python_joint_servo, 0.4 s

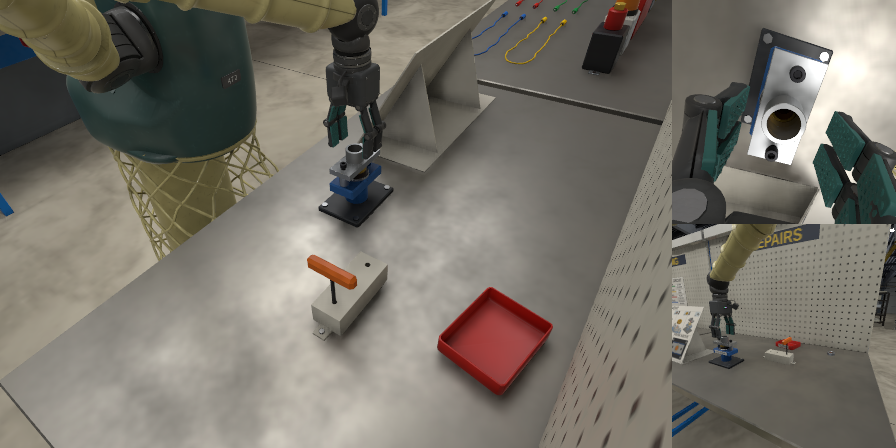R joints 130 34 56 120 -64 -68 -18, 604 -75 1010, 0 0 -100, -100 2 0, 66. Torso joints 585. Base. Camera 1014 -677 1458, -46 58 -67, 82 57 -6
arm.servo_j([2.277, 0.595, 0.975, 2.093, -1.119, -1.185, -0.316])
arm.gripper.move(0.066)
torso.move(0.585)
base.move(0.000, 0.000, 0.000)

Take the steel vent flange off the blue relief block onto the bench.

arm.servo_j([2.242, 0.587, 0.951, 2.106, -1.167, -1.145, -0.292])
